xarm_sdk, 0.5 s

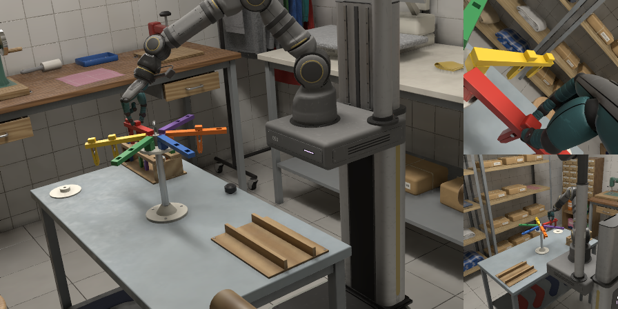R 536 -210 253, 1 5 -100, 100 2 1, 7, tips 13 26 104, 13 52 106, 6 38 53. Base. Camera 1199 1418 775, -48 -81 -35, -84 54 -9
arm.set_servo_cartesian([535.6, -210.1, 253.1, 179.5, -3.0, 91.2])
arm.set_gripper_position(69)
arm.move_thumb(13.2, 25.8, 104.5)
arm.move_index(13.1, 52.0, 105.9)
arm.move_middle(5.7, 37.8, 52.8)
base.move(0.0, 0.0, 0.0)

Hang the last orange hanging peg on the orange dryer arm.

arm.set_servo_cartesian([502.1, -246.4, 299.5, 179.4, -2.5, 91.2])
arm.set_gripper_position(169)
arm.move_thumb(13.2, 19.1, 104.5)
arm.move_index(13.0, 58.5, 105.9)
arm.move_middle(5.7, 37.8, 56.9)
base.move(0.2, -0.2, 0.0)
